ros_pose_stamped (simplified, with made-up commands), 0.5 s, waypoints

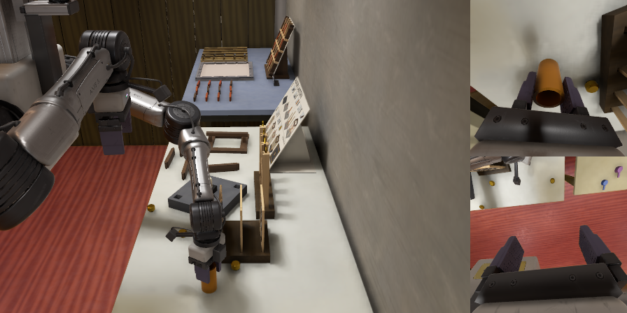R 320 -227 491, 0 0 -100, 9 -100 0, 94. L 475 -129 58, 0 0 -100, 50 87 0, 41. Base. Camera 576 -1031 854, -3 89 -45, 100 2 -2
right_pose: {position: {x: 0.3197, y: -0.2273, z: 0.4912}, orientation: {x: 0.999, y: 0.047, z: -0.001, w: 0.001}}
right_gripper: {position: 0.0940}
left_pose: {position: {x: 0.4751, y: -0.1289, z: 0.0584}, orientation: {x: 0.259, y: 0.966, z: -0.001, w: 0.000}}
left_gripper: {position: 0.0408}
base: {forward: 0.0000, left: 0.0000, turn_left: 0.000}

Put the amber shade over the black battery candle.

right_pose: {position: {x: 0.3194, y: -0.2271, z: 0.6174}, orientation: {x: 0.999, y: 0.047, z: -0.001, w: 0.001}}
left_pose: {position: {x: 0.4754, y: -0.1282, z: 0.1926}, orientation: {x: 0.259, y: 0.966, z: 0.000, w: 0.000}}
left_gripper: {position: 0.0314}
